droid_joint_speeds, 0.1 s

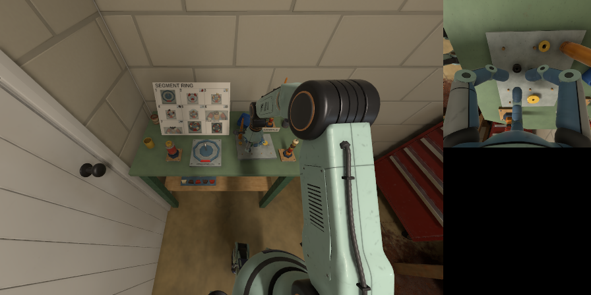R joints -15 43 88 -3 43 36, 533 152 59, 0 0 -100, 95 -32 0, 31, tips 0 -23 132, 21 11 132, -20 12 133. Torso joints 292. Base. Camera 43 223 713, 57 10 -82, 18 -98 0

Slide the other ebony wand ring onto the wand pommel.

[0.01, 0.15, -0.01, -0.01, -0.15, 0.00, 0.80, 0.000, -0.030, 0.020, 0.030, 0.020, 0.010, -0.029, 0.020, 0.020, 0.000, 0.000, 0.000, 0.00]
